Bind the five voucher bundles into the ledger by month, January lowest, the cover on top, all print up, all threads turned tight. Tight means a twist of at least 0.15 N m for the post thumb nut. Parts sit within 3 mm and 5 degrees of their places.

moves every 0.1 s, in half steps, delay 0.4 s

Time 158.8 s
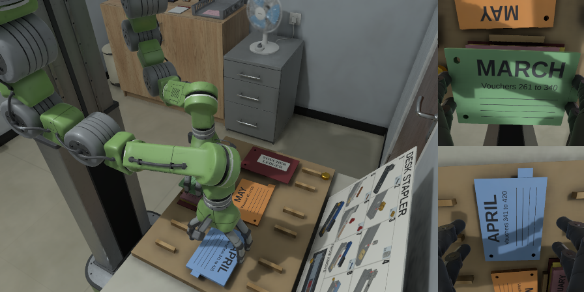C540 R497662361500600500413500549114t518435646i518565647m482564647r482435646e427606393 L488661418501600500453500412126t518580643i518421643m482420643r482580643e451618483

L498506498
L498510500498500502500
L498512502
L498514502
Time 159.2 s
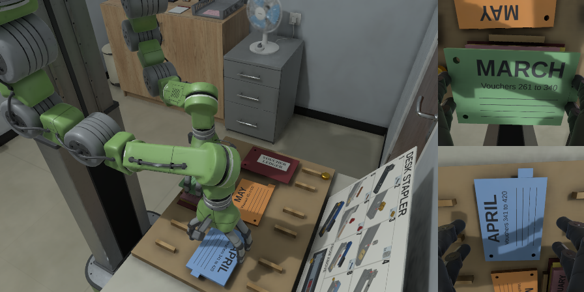C540 R497662361500600500413500549114t518435646i518565647m482564647r482435646e427606393 L488661418500600500453500412126t518580643i518421643m482420643r482580643e451618483

L498518502
L500520502
L500526502
L498530502
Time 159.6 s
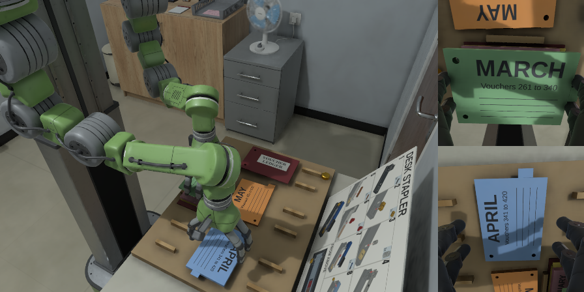C540 R497662361500600500413500549114t518435646i518565647m482564647r482435646e427606393 L488663417500600499453499412126t518580643i518420643m482420643r482580643e451619483

L498524500
L500516502t500490504i500515506m500515506r500483506
Lt500497501i500505502m500505502r500495502
L498500502t500501500i500499500m500499500r500501500
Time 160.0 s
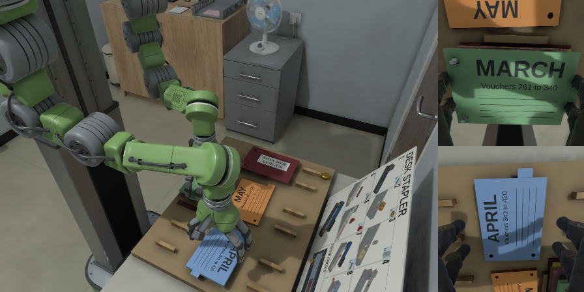C540 R497662361500600500413500549114t518435646i518565647m482564647r482435646e427606393 L488668417500600499453499411126t518580643i518420643m482420643r482580643e451621483

Lt500502499i500499499m500499499r500502499
Lt500502499i500498499m500498499r500502499
Lt500502498i500498498m500498498r500502498
Lt500503498i500497498m500497498r500503498
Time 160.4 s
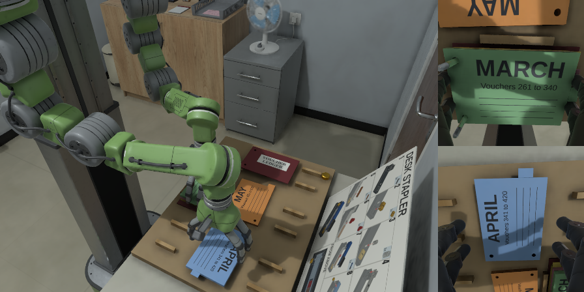C540 R497662361500600500413500549114t518435646i518565647m482564647r482435646e427606393 L488672417499600499453499412126t518580643i518420643m482419643r482580643e451623483

hold
Lt500503499i500498499
Lt500502499i500498499m500498499r500502499
hold
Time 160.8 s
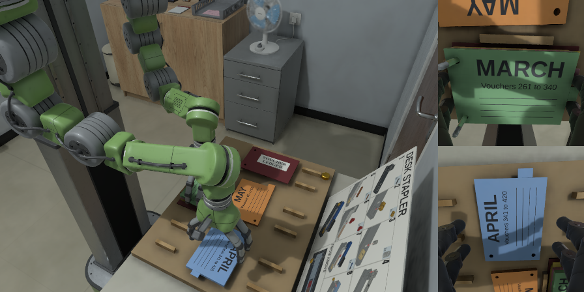C540 R497662361500600500413500549114t518435646i518565647m482564647r482435646e427606393 L488671417500600499453499412126t518582641i518418641m482417641r482582642e451623484

hold
R498512502 L500488500r500501499
R497524504 L506474501
R497534504500500498500 L524466502
R499538504 L546468502500498498500
R498538502 L579476501
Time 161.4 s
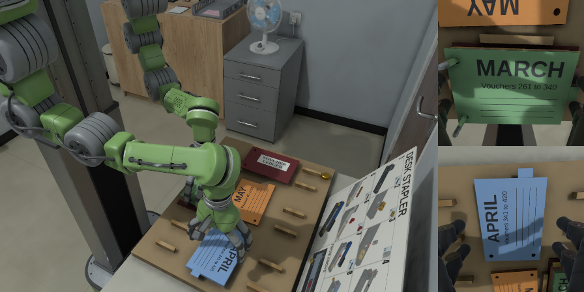C540 R497662361500600500413500549114t518435646i518565647m482564647r482435646e427606393 L488671417500600499453499412126t518586639i518414639m482414639r482586640e451623484

R500528502t500503500i500497500m500498499r500503500 L606486499502498500500
R500516500t500505500i500492500m500493499r500505500 L624492500502498500500
Ri500495500m500496500r500505500 L630494501500496498500
Rt500503500i500495500m500495500r500505500 L630494501
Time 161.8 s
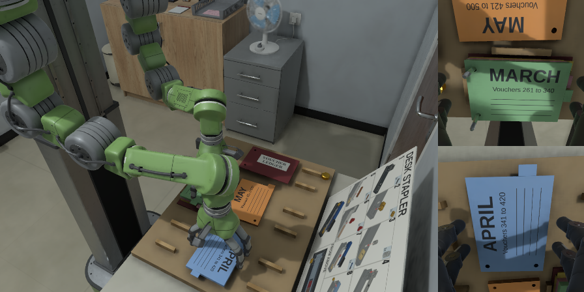C540 R497669362500600500413500549114t518435646i518565647m482564647r482435646e427610393 L495665417500600499454499411126t518586639i518414639m482414639r482586639e453620481

Rt500502500i500495500m500500501r500506500 L630492501
Rt500502500i500499500r500501500 L628492501500498498500
Rt500501501i500495501m500494501r500506501 L626492501
R498498502t500507502i500485502m500484501r500514502 L615492501
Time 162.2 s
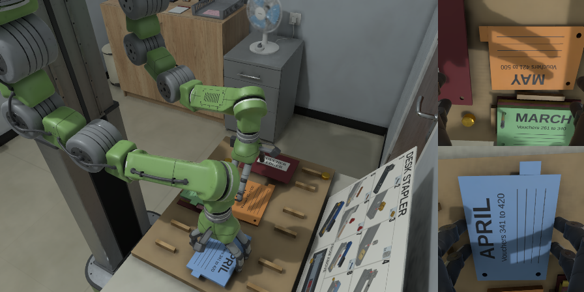C540 R497672361500600500413500549104t518440646i518560647m482560646r482440646e426611393 L520664417499600500456500410126t518586639i518414639m482414639r482586639e465616472

R498496502t500513501i500476501m500476500r500523501 L597494500499498496500
R498490502t500514501i500476501r500525501 L569496501
R498482502t500514501i500478501 L540496501
R498468502r500525501 L516496501
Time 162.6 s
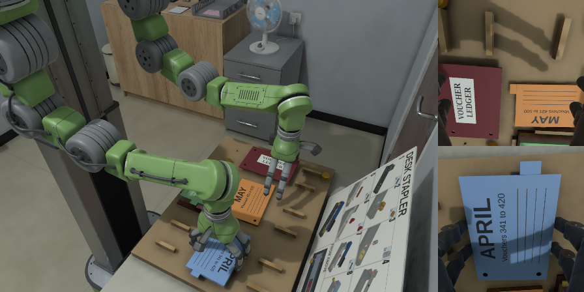C540 R497672362500600500413500549103t518440647i518559646m482559647r482441646e426611393 L546663417499600501457500410126t518586639i518414639m482414639r482586639e483610463

R496460501
R498462502 L498500502
R498474502
hold
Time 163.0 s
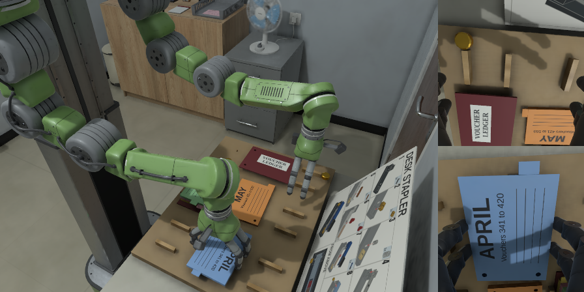C540 R497670362501600500413500549100t518441647i518557647m482557647r482441646e426611393 L560662417500600500458500409126t518586639i518414639m482414639r482586639e495604460

Re505488497 Le502502498
L498498500
hold
R495498503
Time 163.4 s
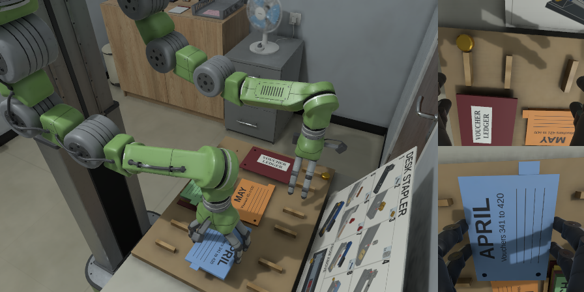C540 R497664362501600500413501549100t518441647i518557647m482557647r482441647e426608393 L560662417501600500458500409126t518586639i518414639m482414639r482586639e495604460

R496494513
R493494527
R489490555
R485490581500498500500
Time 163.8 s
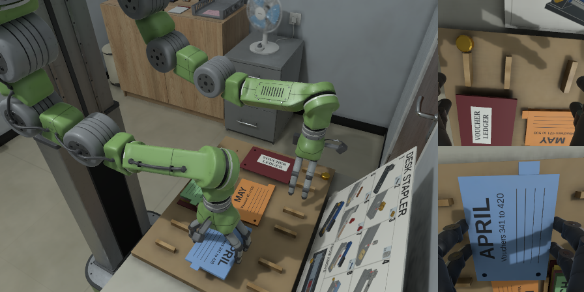C540 R497664362500600500413500549100t518441647i518557647m482557647r482441647e426607393 L560662417501600500458500409126t518586639i518414639m482414639r482586639e495604459

R481486602e470514534
R479484614e470518534 Le504494499
R478484620500500502500e473518530
R478482618e479510527
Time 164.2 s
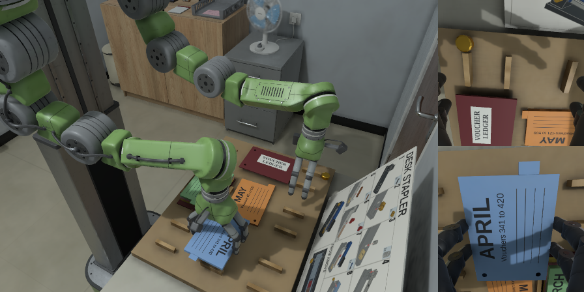C540 R496663369501600500413501548100t518441647i518557647m482557647r482441647e424607396 L560662416501600500458500409126t518586639i518414639m482414639r482586639e495604459

R479486616500498502500e482508523
R481484612
R482490596
R486498573
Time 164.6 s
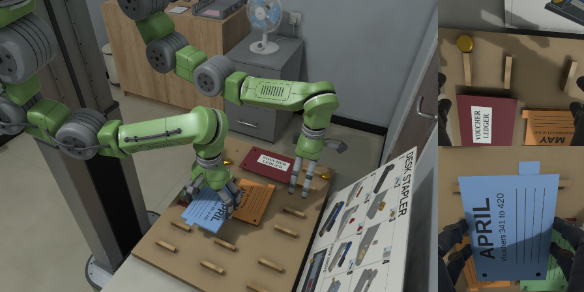C540 R492660392500600499412501548100t518441647i518557647m482557647r482441647e417610403 L560662417501600500458500409126t518586639i518414639m482414639r482586639e495604459

R491510543
R494518521
R497514506
R498506502
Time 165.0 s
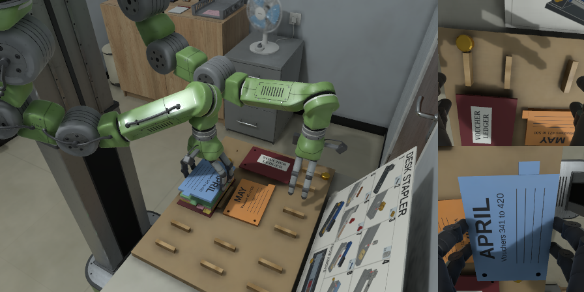C540 R488658413500600498412501547100t518441647i518557647m482557647r482441647e413611407 L560662417501600500458500409126t518586639i518414639m482414639r482586639e495604459

hold
hold
R500500500
R502504500
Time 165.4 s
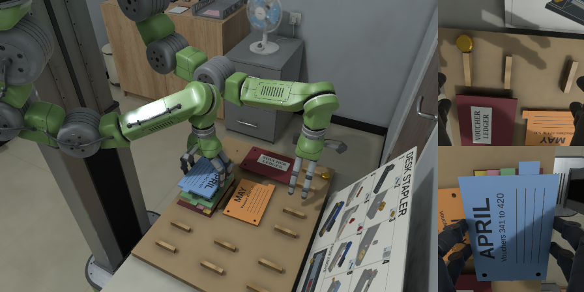C540 R488660417500600499412500547100t518441647i518557647m482557647r482441647e413613408 L560662417501600500458500409126t518586639i518414639m482414639r482586639e495604459

R502508500
R500510500
R498510500e498500500
R498512500e496500499
R496520501
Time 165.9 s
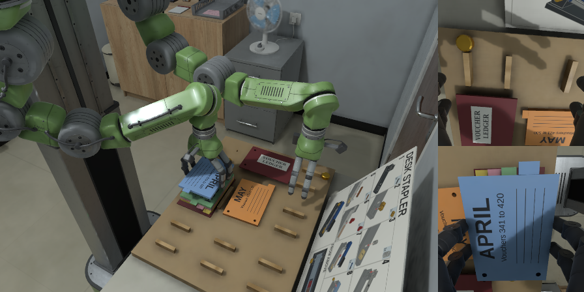C540 R488661417500600499412500547100t518441647i518557647m482557647r482441647e413613408 L560662417501600500458500409126t518586639i518414639m482414639r482586639e495604459

R498526502
R498524500
R500520500t500510501i500484501m500483501r500519501
Rt500503501i500495501m500494501r500506501
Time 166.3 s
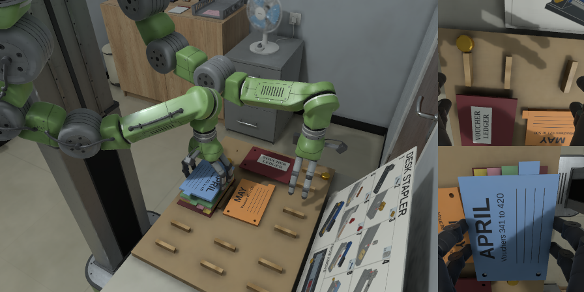C540 R488664417500600499412500547100t518441647i518557647m482557647r482441647e413614408 L560662417501600500458500409126t518586639i518414639m482414639r482586639e495604459

R498504502t500499500i500501500m500501500r500499500
Rt500499500i500501500m500501500
Rt500498500i500502500m500502500r500498500
Rt500498500i500502500m500502500r500498500
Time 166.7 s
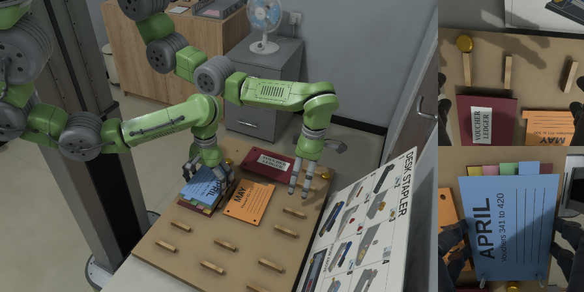C540 R489669417500600499412500547100t518441647i518557647m482557647r482441646e413616408 L560662417501600500458500409126t518586639i518414639m482414639r482586639e495604459

Rt500495500i500505500m500506500r500495500
Rr500496500
Rt500498500i500504500
hold
hold
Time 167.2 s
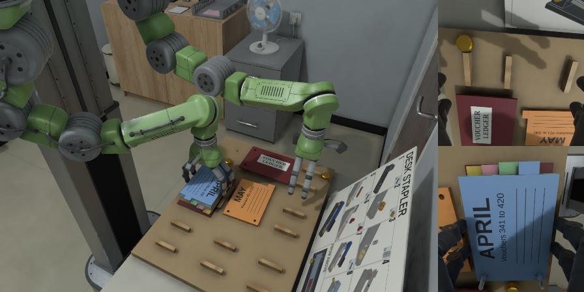C540 R488669417500600499412500547106t518438647i518560647m482560647r482438646e413616408 L560662417501600500458500409126t518586639i518414639m482414639r482586639e495604459

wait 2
R498486498
R497474493498500498500 L496498501
R500462478495500493500 L488500498
R501460458490500488500 L477500494
R502462429483500479500 L457502489
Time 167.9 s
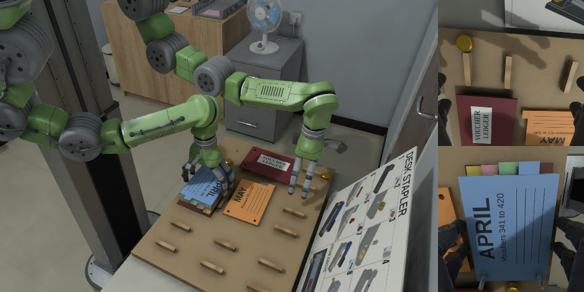C540 R488669417500600499412500547114t518435647i518565647m482565647r482435646e413616408 L560662417501600500458500409126t518586639i518414639m482414639r482586639e495604459

R502468405478500472500 L436504481
R503470387475500467500 L413506475500498502500
R504470379471500467500 L399506471
R504470377471500467500 L391510470
